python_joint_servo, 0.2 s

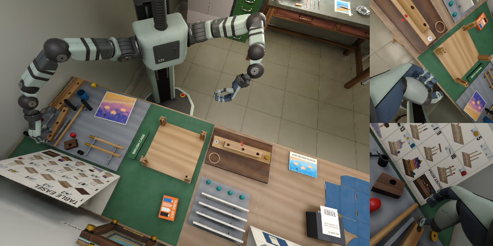R joints 155 51 -69 75 -36 -18 -24, 314 -719 83, 0 1 -100, 87 -49 -1, 35, tips 12 16 104, 20 64 105, 5 64 105, -8 34 55. L joints 130 49 64 94 55 -52 33, 474 139 244, -32 -91 -28, -39 -14 91, 20, tips 12 -23 105, 18 -55 105, 3 -55 105, -10 -56 102. Torso joints 647. Base. Camera 855 -200 962, -38 18 -91, 36 93 3
right.servo_j([2.697, 0.895, -1.200, 1.300, -0.625, -0.310, -0.426])
right.gripper.move(0.035)
right.move_thumb(0.012, 0.016, 0.104)
right.move_index(0.020, 0.064, 0.105)
right.move_middle(0.005, 0.064, 0.105)
right.move_ring(-0.008, 0.034, 0.055)
left.servo_j([2.260, 0.863, 1.112, 1.643, 0.968, -0.910, 0.568])
left.gripper.move(0.020)
left.move_thumb(0.012, -0.023, 0.105)
left.move_index(0.018, -0.055, 0.105)
left.move_middle(0.003, -0.055, 0.105)
left.move_ring(-0.010, -0.056, 0.102)
torso.move(0.647)
base.move(0.000, 0.000, 0.000)

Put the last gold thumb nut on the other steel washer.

right.servo_j([2.683, 0.945, -1.187, 1.217, -0.533, -0.306, -0.324])
right.gripper.move(0.036)
right.move_thumb(0.013, 0.016, 0.104)
right.move_index(0.020, 0.063, 0.105)
left.gripper.move(0.019)
left.move_index(0.018, -0.056, 0.105)
